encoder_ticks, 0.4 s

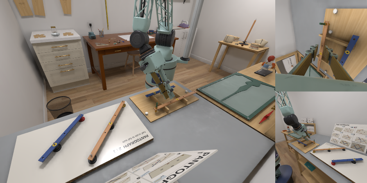R joints 12 31 138 85 39 -55, 606 96 85, 23 59 -78, -54 -59 -60, 31. Torso joints 37. Base. Camera 1213 64 512, -79 -19 -58, -26 96 3
2181,2399,3615,3017,2488,1426,31,37,0,0,2048

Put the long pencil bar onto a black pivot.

2094,2355,3593,2886,2353,1652,30,37,0,0,2048
